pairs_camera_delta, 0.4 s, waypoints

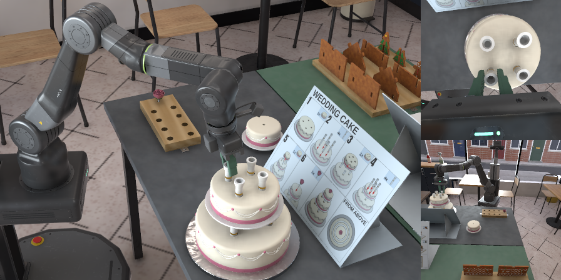R 47 65 1420, 15 75 64, 39 55 -74, 24. Base. Camera 1913, 0 -80 -60

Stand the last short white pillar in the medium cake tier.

position x=-1 y=+5 z=+4 rotation rx=+0.0 ry=+0.2 rz=-0.3 grip=+14
